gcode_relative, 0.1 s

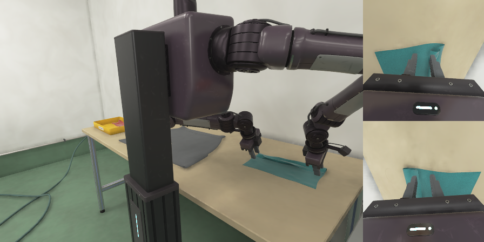R 508 -227 36, 48 8 -87, -86 -13 -48, 28. L 460 35 35, 48 8 -88, 87 13 48, 28. Base. Camera -369 -570 455, 55 80 -24, 82 -57 -5

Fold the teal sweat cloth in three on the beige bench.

T1 G91 G1 X2.4 Y1.1 Z5.1 A-0.2 B1.6 C0.0 S31.1
T2 G91 G1 X2.5 Y-0.3 Z5.1 A-0.1 B1.3 C-0.4 S30.7
